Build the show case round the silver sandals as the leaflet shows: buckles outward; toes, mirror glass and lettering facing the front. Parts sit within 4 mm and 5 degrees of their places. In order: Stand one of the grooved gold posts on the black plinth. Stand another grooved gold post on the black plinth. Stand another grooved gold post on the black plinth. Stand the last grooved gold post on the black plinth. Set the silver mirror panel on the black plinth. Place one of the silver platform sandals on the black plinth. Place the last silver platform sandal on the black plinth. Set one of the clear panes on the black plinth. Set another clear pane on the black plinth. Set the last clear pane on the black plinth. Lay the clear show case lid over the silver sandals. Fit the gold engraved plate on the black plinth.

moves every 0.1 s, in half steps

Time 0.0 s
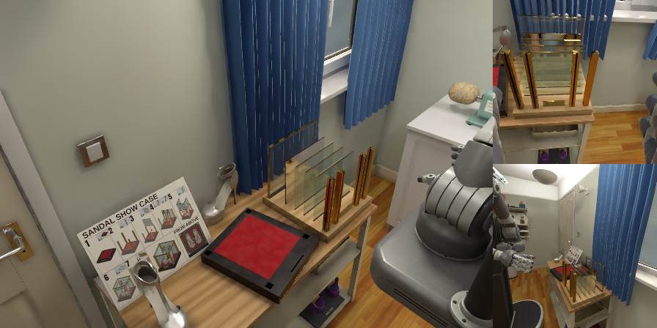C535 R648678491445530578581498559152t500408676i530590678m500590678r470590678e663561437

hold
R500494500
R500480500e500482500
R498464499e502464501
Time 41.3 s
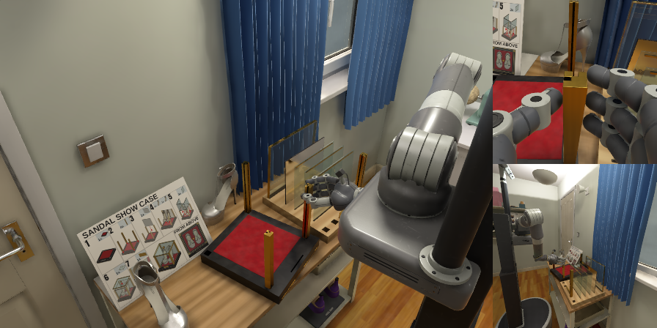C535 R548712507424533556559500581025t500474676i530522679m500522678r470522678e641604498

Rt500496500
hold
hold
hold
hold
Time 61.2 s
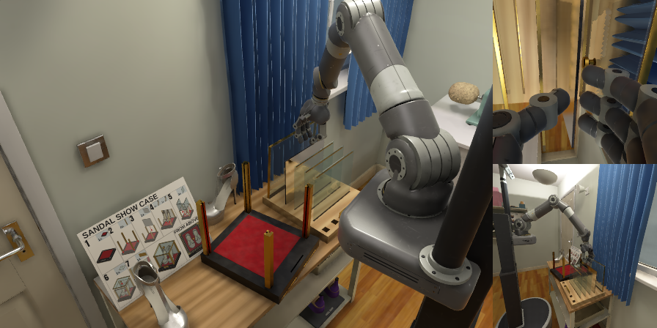C535 R556699578486598514432480571010t500482676i530516678m500515678r470515678e568563496

hold
hold
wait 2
R497504501
R497512503
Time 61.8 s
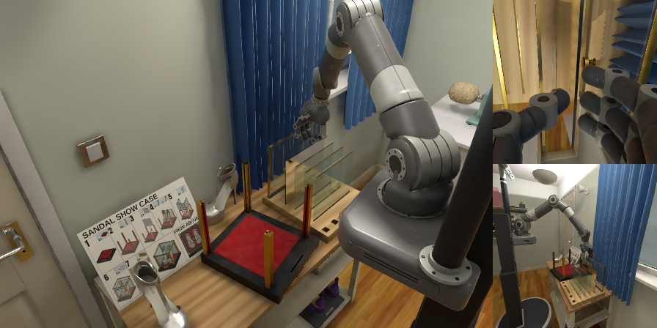C535 R556699578486598515432480571010t500482676i530516678m500515678r470515678e568563496

R494526506
R490538509
R492542510
R495540507
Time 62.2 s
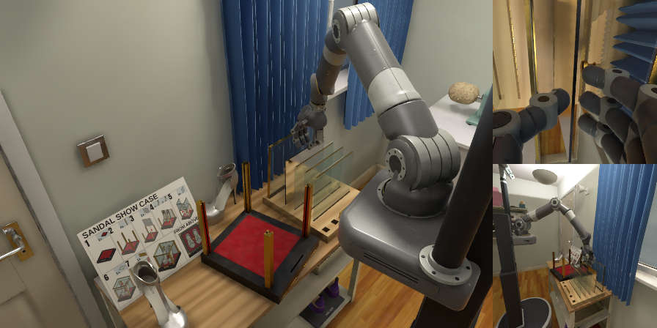C535 R554707580486598514432480571010t500482676i530516678m500515678r470515678e567569499

R497536503
R500528500
R501518498
R500508500t500505500i500496500m500496500r500496500
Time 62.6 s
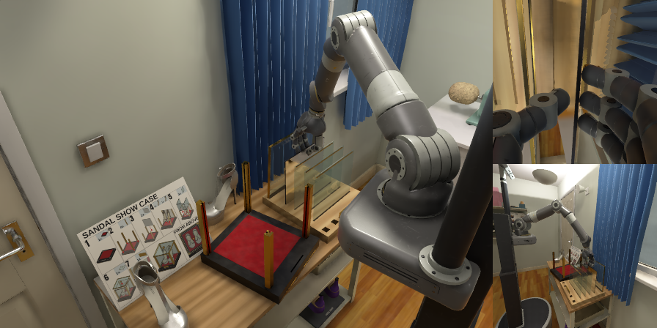C535 R554713580486598514432480571010t500482676i530516678m500515678r470515678e567574502

R500504500i500495500m500495500r500495500
Rt500506500i500495500m500495500r500495500
Rt500506500i500495500m500495500r500495500
Rt500501500i500499500m500499500r500499500
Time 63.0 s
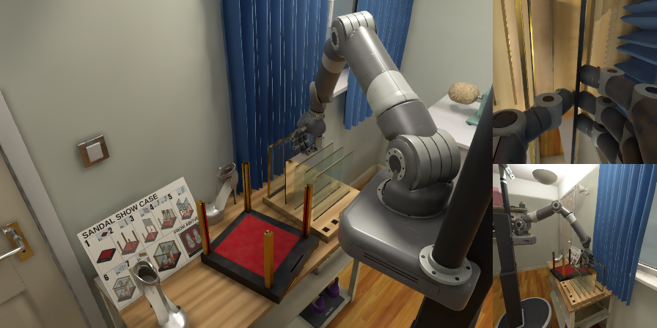C535 R554713580486598515432480571001t500487677i530511679m500511679r470511679e567574502

Rt500509496i500496498m500496498r500496498
R500502500t500516491i500492496m500492496r500492496
Rt500522488i500489495m500489495r500489495
Rm500489495
Ri500489495m500488495r500489495
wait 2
R500496500
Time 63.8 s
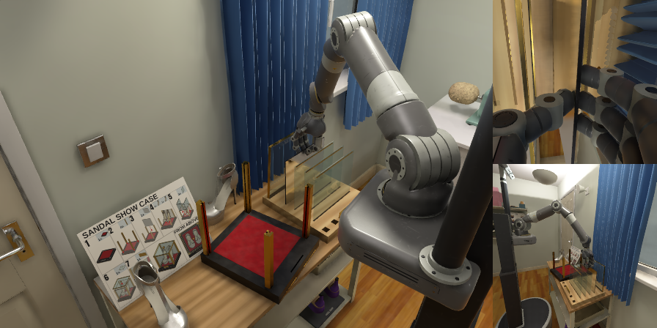C535 R554714580486598514432480571000t500488675i530510678m500510678r470510678e567574502

R498492499
R498482499499500497500
R498468499497500497500
R497446501497500497500
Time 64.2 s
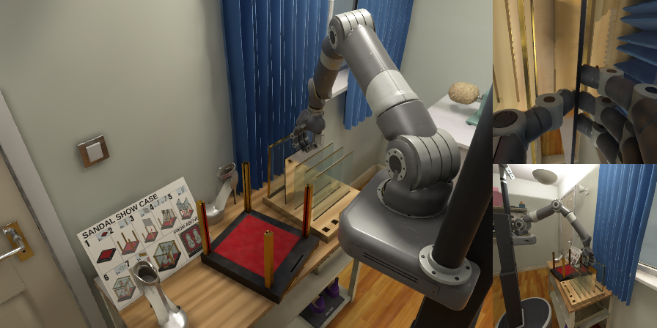C535 R553709580488598513432482571000t500488675i530510678m500510678r470510678e566573501

R499426502497500497500
R496412499
R492404493498500499500
R483408483
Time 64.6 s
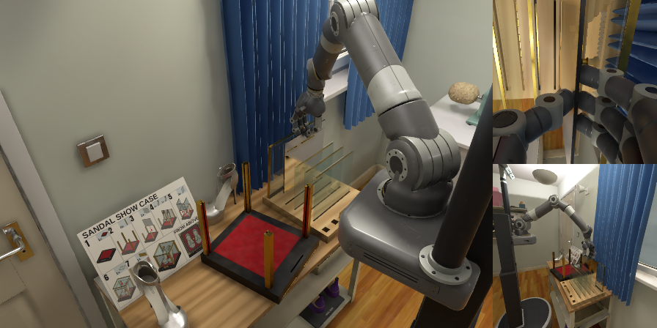C535 R552689579489599512432483571000t500488675i530510677m500510678r470510678e564562494

R470420470498498499500
R454432456498496499500
R443440445498494499500
R435444438498494499500
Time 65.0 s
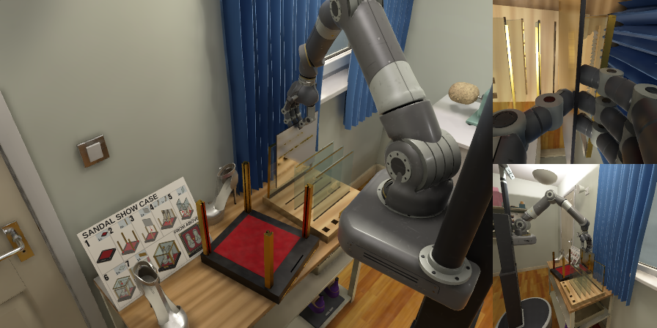C535 R541675569488599511429484569000t500488675i530510677m500510678r470510678e561550483

R434446436500494500500
R434446436500494500500
R433446437498496499500
R433446439498496499500
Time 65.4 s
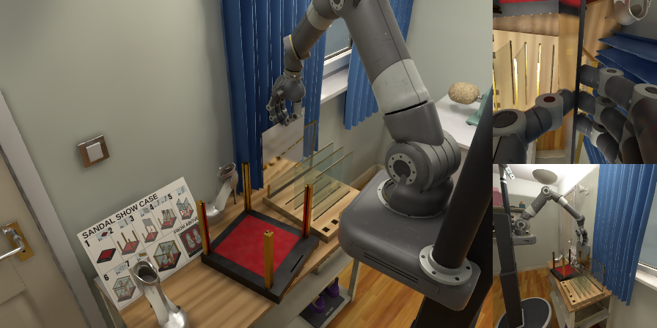C535 R526663555488599511427484566000t500488675i530510677m500510678r470510678e557541469

R433446439498494499500
R431446439498494499500
R430448441500494500500
R428450442e487482453
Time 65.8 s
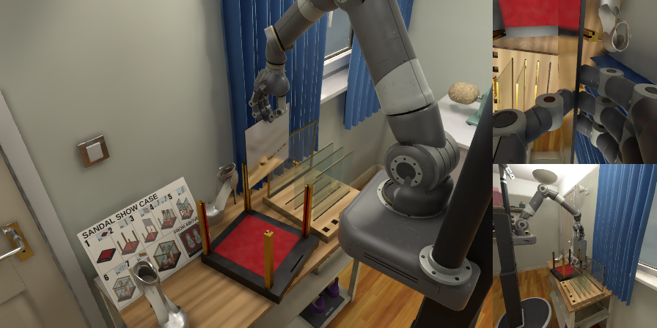C535 R511652541488599511424483563000t500488675i530510677m500510678r470510677e556534457

R425452443500496500500e486486457
R422454444498494499500e488490464
R422456446498494499500
R418462449499494502500
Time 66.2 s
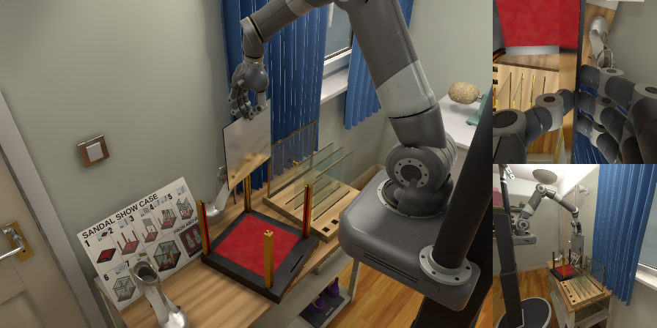C535 R495643530488599510422484560000t500488675i530510677m500510678r470510678e553532449

R415466452499494502500
R418470455500496500500
R424480462500496500500
R442492472500496500500
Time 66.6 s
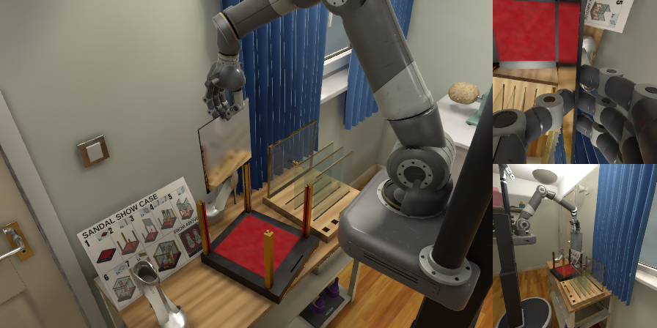C535 R475637520487599510419484557000t500488675i530510677m500510678r470510678e548533445

R462500482
R480506491499498502500
R495510496
R500510500
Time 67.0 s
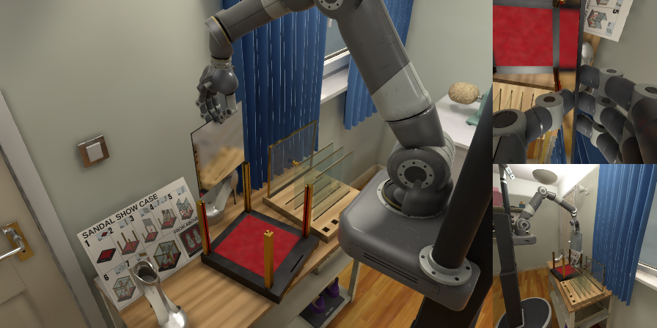C535 R472638518487599509419484556000t500488675i530510677m500510678r470510678e545534445

R500508500
hold
R501500498
hold
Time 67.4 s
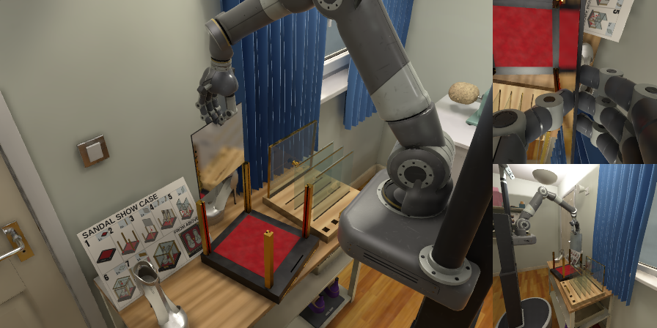C535 R472640518486599509419483556000t500488675i530510677m500510678r470510678e545534446

hold
hold
R502500501
hold
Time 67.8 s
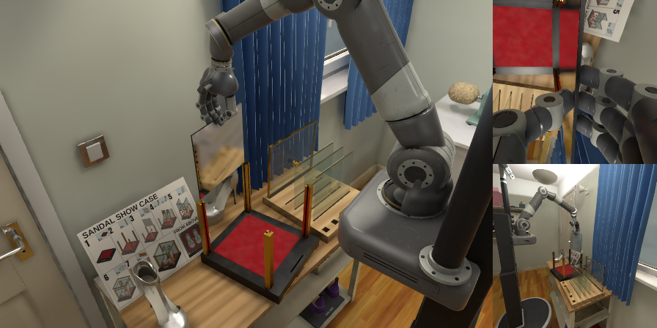C535 R472640518486599509419483556000t500488675i530510677m500510678r470510678e545534446

R502502501
R503506499
R503508499
R502508501
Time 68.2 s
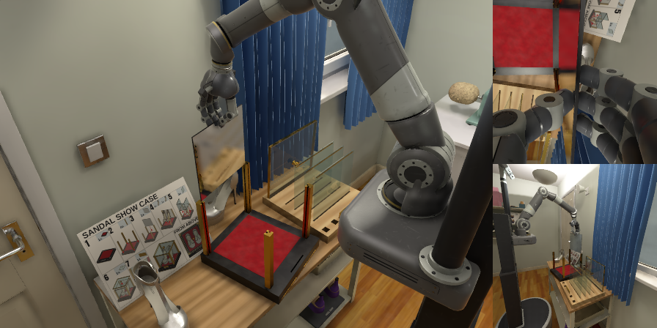C535 R472642518486599509419483556000t500488675i530510677m500510678r470510678e545535446

R500510500
R500510500
R501508498
R501504498
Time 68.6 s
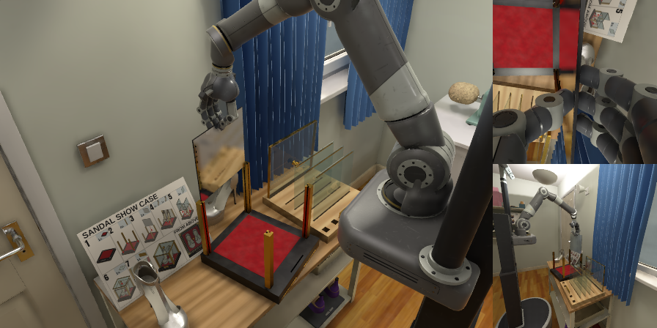C535 R472644518486599509419483556000t500488675i530510677m500510678r470510678e544535446

R501502498
hold
hold
R502498501
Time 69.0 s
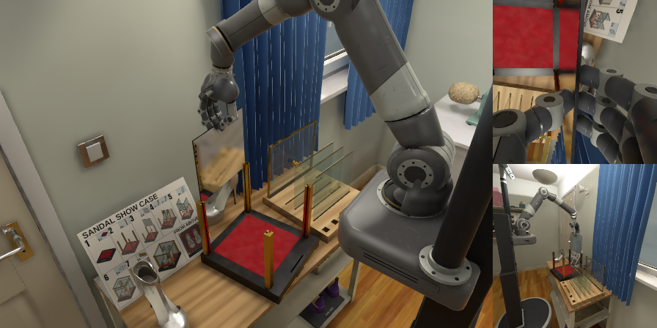C535 R472645518486599509419483556000t500488675i530510677m500510678r470510678e544535446

hold
hold
R500504500
R500514500
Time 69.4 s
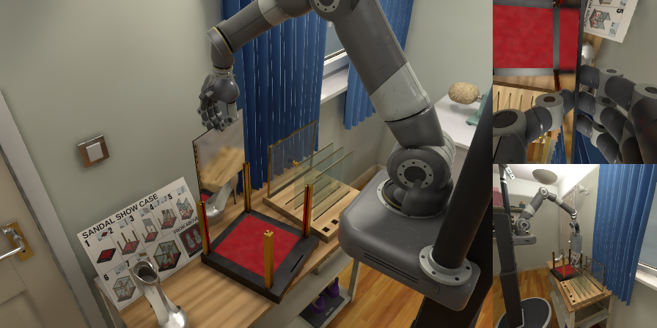C535 R472646518486599509419483556000t500488675i530510677m500510678r470510678e544535447

R500530500
R500544500
R500558500
R501570503
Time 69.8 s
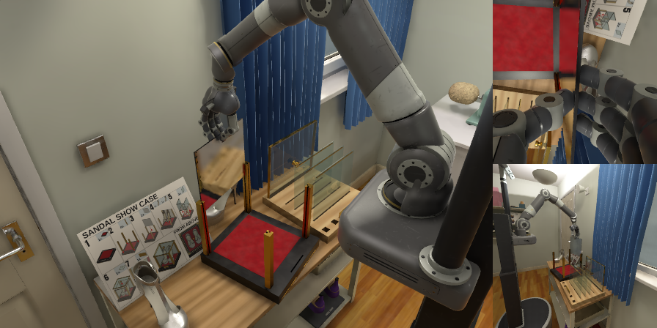C535 R472657518486599509419484556000t500488675i530510677m500510678r470510678e540538449

R502580501500500500500
R502586501
R500588500
R500588500
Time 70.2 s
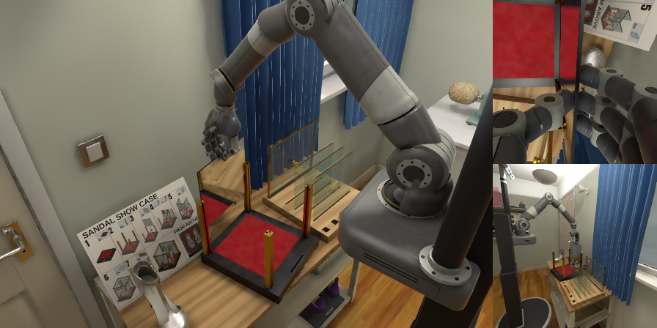C535 R472677518487599509419484556000t500488675i530510677m500510678r470510678e534546455

R501588498
R503588499
R502584501
R502576501
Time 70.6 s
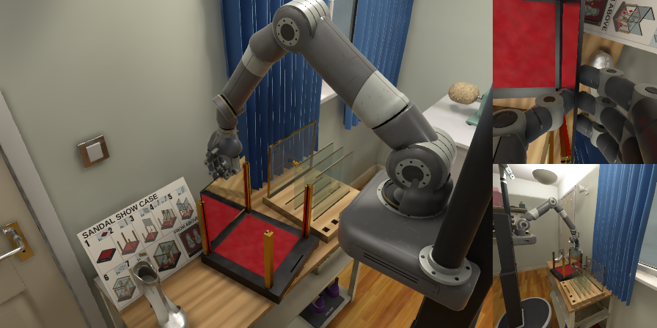C535 R472697518487599509419484556000t500488675i530510677m500510678r470510678e527555462

R501554498
R500534500
R502516501
R502506501
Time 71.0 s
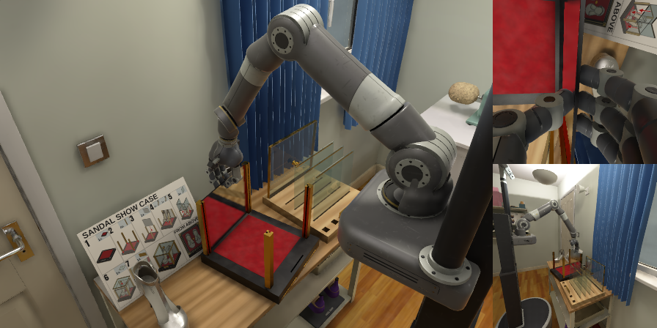C535 R472705518487599509419484556000t500488675i530510677m500510678r470510678e525561465

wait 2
R501498498
hold
R500500500t500515493i500492497m500491496r500492497
Rt500505498i500497499m500497499r500497499
Rt500499500i500501500m500501500r500501500
Rt500498500i500502500m500502500r500502500
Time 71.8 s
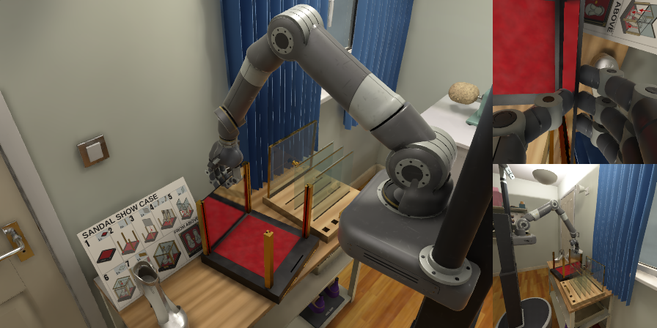C535 R472705518486599509419484556001t500486676i530511678m500511678r470511678e525561465

Rt500497500i500503500m500503500r500503500
Rt500496500i500504500m500504500r500504500
Rt500494500i500505500m500505500r500505500
Rt500496500
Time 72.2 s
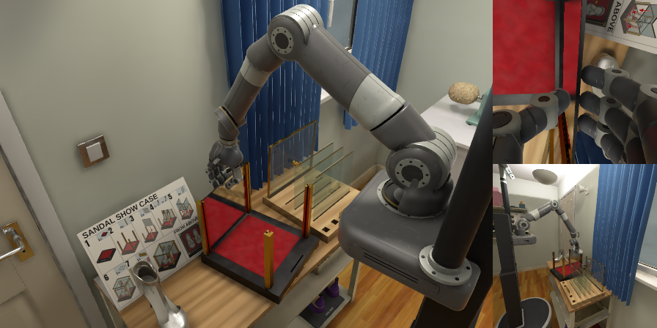C535 R472705518486599509419484556011t500482676i530516678m500516678r470516678e525561465

Rm500503500r500503500
hold
hold
hold
R500492500
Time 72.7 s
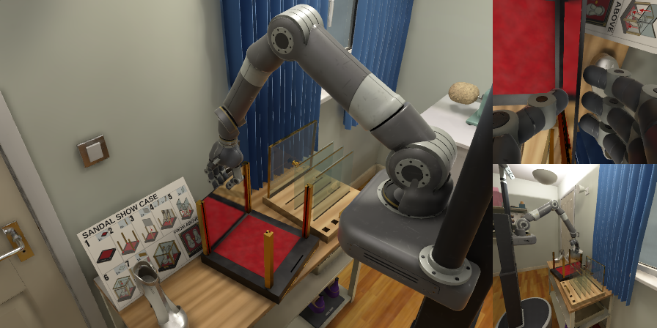C535 R472705518486599509419484556014t500481676i530517678m500518678r470518678e525561465

R501482498t500496500i500504500m500504500r500504500
R501460498t500487500i500513500m500512500r500512500
R499440496t500479500i500518500m500518500r500518500
R494436481497506501500t500474500i500524501m500520501r500520501e514460467
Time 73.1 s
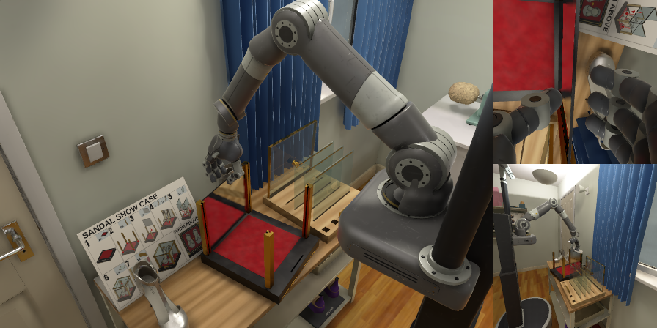C535 R472696518486599509419483556034t500470676i530528678m500528678r470528678e527556462

R485444465494512504500t500479499i500520500m500520500r500520500e511464464
R471466440492518510500r500514500e507472464
R463486421491526512500t500494500e501478462
R463496410489530513500e497482461
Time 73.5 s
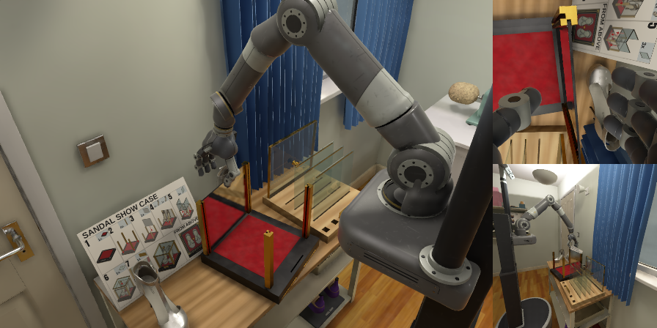C535 R466688505481598507429481568073t500451676i530547678m500547678r470547678e529549454

R464502406489532513500i500501500e495484462
R470506408491532512500
R475510410491532512500
R480514414494534511500
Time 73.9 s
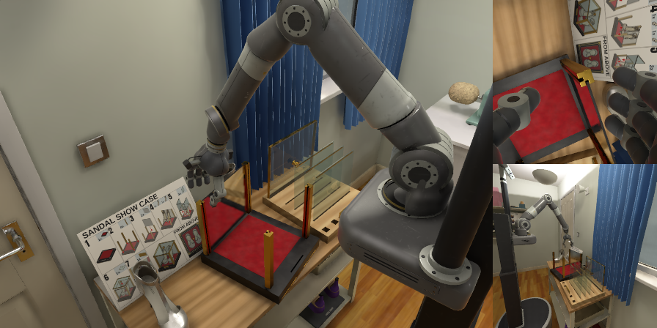C535 R459689484473596506451481585075t500450676i530548678m500548678r470548678e528546445

R484516420494534511500
R489520424497534509500
R492524429498536510500
R494528434500534511500
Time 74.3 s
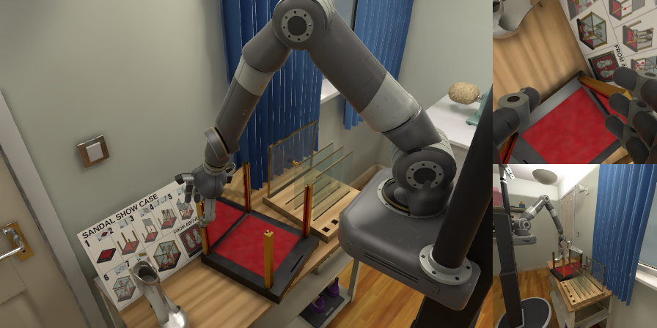C535 R456694467468594511478481596075t500450676i530548678m500548678r470548678e524545435

R497530439500534511500
R496530445502534511500
R495530449504534512500
R494532453505532515500
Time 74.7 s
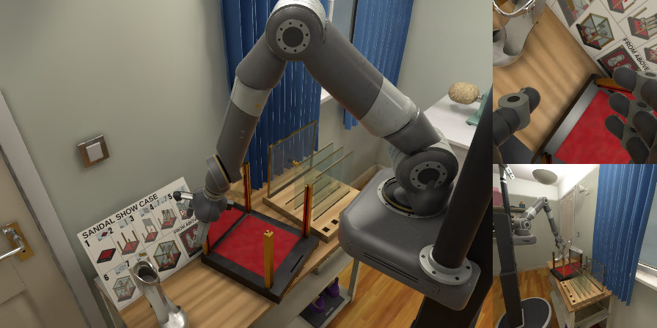C535 R455701455464591522506479598075t500450676i530548678m500548678r470548678e519548427

R491534454506532517500
R487534459506532519500
R483534460508530520500
R477536458507528522500
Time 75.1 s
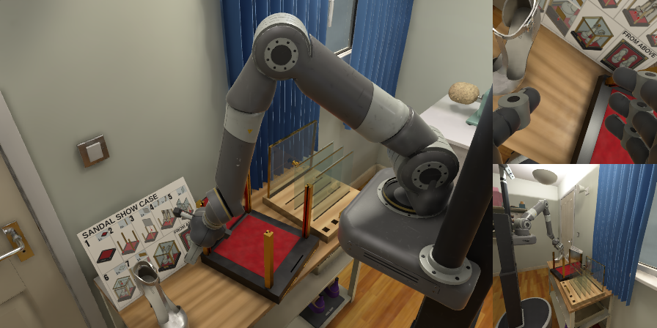C535 R453707447460585534529477593075t500450676i530548678m500548678r470548678e512556423

R473536458506526524500
R466536458506524525500
R462536452504524529500
R455536448502522530500
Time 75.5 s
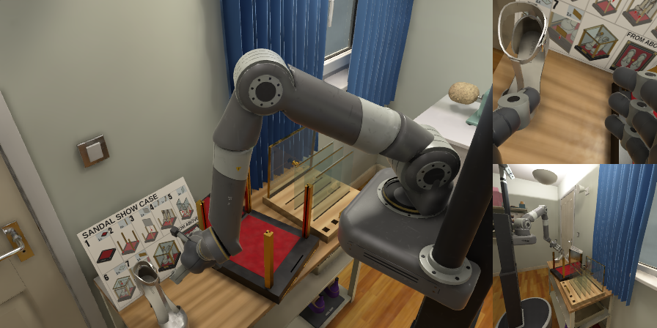C535 R445716437452574547554483582075t500450676i530548678m500548678r470548678e503570413

R452538444502518530500
R451536446500514530500
R455532449499512527500
R470520466498508518500
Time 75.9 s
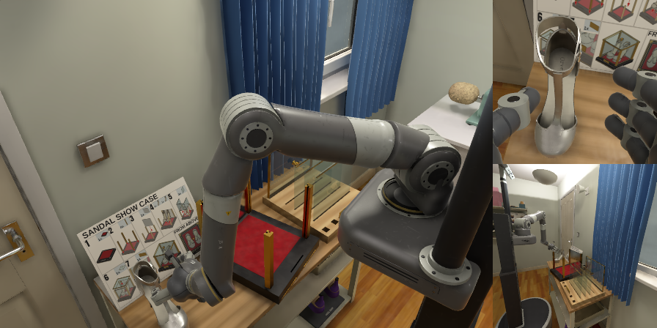C535 R435723426444564553566495575075t500450676i530548678m500548678r470548678e497586401

R485510482498502510500
R494504494
R498502499
hold
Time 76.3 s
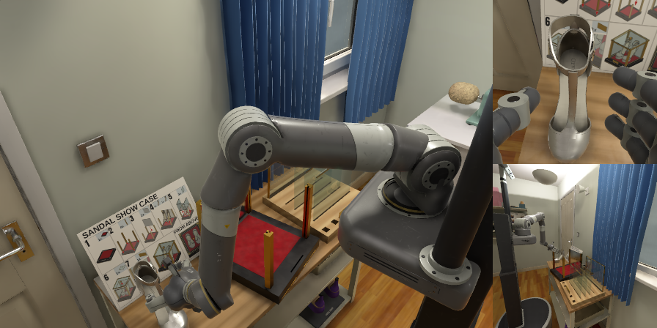C535 R432725422442560554568500573075t500450676i530548678m500548678r470548678e497589398

hold
hold
hold
R496506505
R489516513
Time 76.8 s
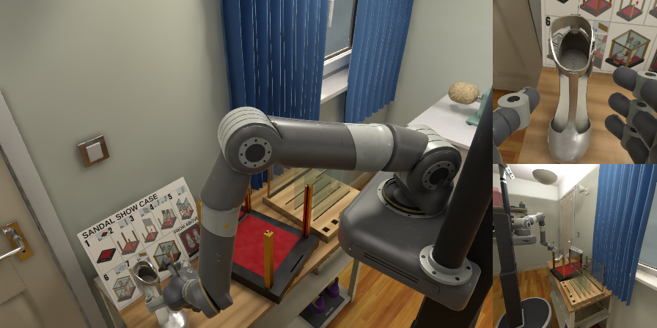C535 R431726423441560554568500574075t500450676i530548678m500548678r470548678e497589399

R477534523
R469550533499498502500
R467552533
R468546529500498500500
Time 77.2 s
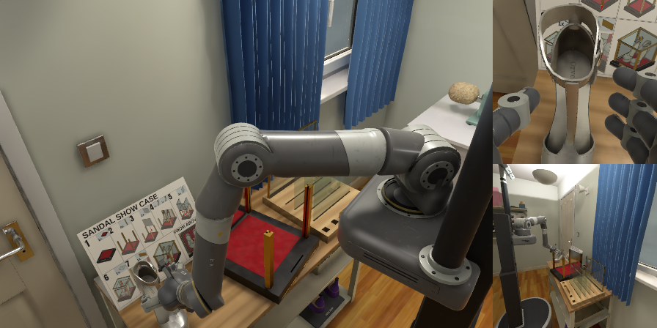C535 R424737430441560554567500574075t500450676i530548678m500548678r470548678e494600402

R471544528
R471544526
R471542526
R475538523
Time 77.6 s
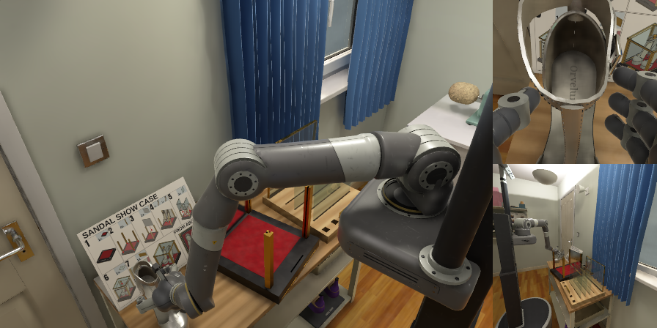C535 R417746436441560554567499574075t500450676i530548678m500548678r470548678e492611406

R484526515
R493512508t500504500i500496500m500496500r500496500
R497504503t500505500i500495500m500495500r500495500
R499502502t500505500i500495500m500495500r500495500
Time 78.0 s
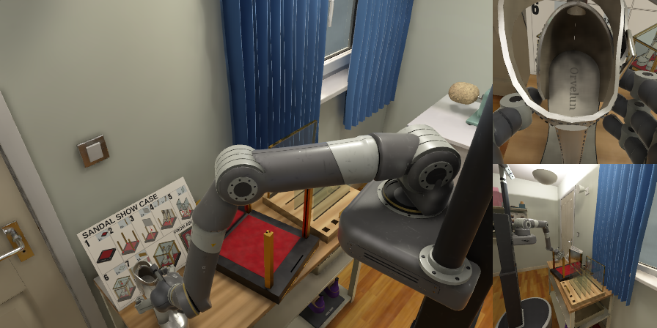C535 R415749437441560554567500574068t500453676i530544678m500544678r470544678e491615407

Rt500505500i500495500m500495500r500495500
Rt500505500i500495500m500495500r500495500
Rt500505500i500495500m500495500r500495500
Rt500505500i500495500m500495500r500495500
